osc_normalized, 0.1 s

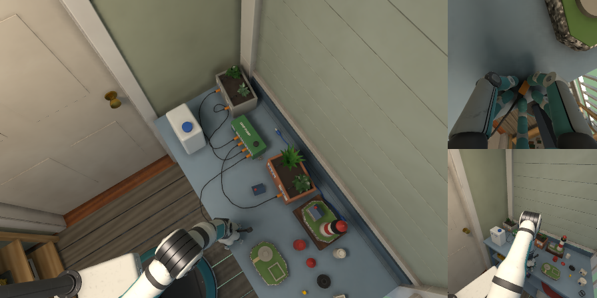R 500 176 18, 11 -13 -99, -92 -38 -5, 35, tips 0 -25 147, 26 -8 147, 15 21 147, -14 20 146, -24 -8 146. Base. Camera 499 108 1474, 7 32 -95, 95 -32 -4

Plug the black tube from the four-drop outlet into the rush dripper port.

[0.000, 0.000, 0.000, 0.000, 0.000, 0.000, 0.56, 0.000, 0.000, 0.000, 0.000, 0.000, 0.000, 0.000, 0.000, 0.000, 0.000, 0.000, 0.000, 0.000, 0.000, 0.000, 0.000, 0.000, 0.000]
